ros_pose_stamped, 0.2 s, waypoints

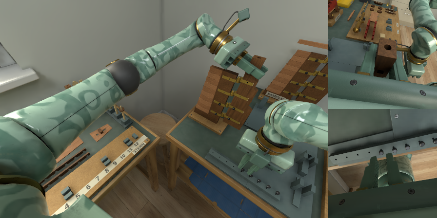R 453 -99 54, -10 2 -99, -21 -98 0, 16. L 619 -30 276, -20 -93 -32, -98 21 0, 22. Base. Camera 184 39 482, 61 34 -71, 48 -88 0
right_pose: {position: {x: 0.4532, y: -0.0989, z: 0.0536}, orientation: {x: -0.993, y: 0.104, z: 0.051, w: 0.006}}
right_gripper: {position: 0.0160}
left_pose: {position: {x: 0.6186, y: -0.0302, z: 0.2762}, orientation: {x: 0.510, y: -0.632, z: 0.366, w: 0.455}}
left_gripper: {position: 0.0220}
base: {forward: 0.0000, left: 0.0000, turn_left: 0.000}

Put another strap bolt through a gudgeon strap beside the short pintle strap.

right_pose: {position: {x: 0.4516, y: -0.0976, z: 0.0397}, orientation: {x: -0.993, y: 0.104, z: 0.050, w: 0.006}}
left_pose: {position: {x: 0.6177, y: -0.0298, z: 0.2773}, orientation: {x: 0.513, y: -0.626, z: 0.369, w: 0.457}}
left_gripper: {position: 0.0199}
base: {forward: 0.0006, left: -0.0006, turn_left: -0.001}
